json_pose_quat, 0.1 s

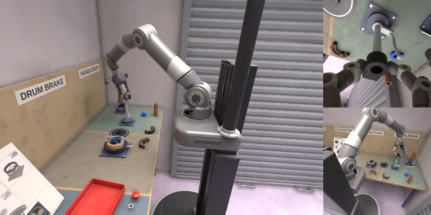R 535 -378 231, -29 -13 -95, 40 -92 0, 34, tips 0 -30 175, 30 95 176, 0 27 178, -30 95 176. Base. Camera 178 810 636, 7 -92 -38, -100 -9 4
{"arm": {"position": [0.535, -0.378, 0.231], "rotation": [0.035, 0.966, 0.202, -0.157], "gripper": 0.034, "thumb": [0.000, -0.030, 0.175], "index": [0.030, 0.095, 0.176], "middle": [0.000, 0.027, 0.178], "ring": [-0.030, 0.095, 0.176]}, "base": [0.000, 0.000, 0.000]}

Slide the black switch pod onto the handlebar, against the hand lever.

{"arm": {"position": [0.535, -0.378, 0.216], "rotation": [0.036, 0.966, 0.201, -0.160], "gripper": 0.019, "thumb": [0.000, -0.021, 0.173], "index": [0.030, 0.094, 0.176], "middle": [0.000, 0.013, 0.173], "ring": [-0.030, 0.094, 0.176]}}
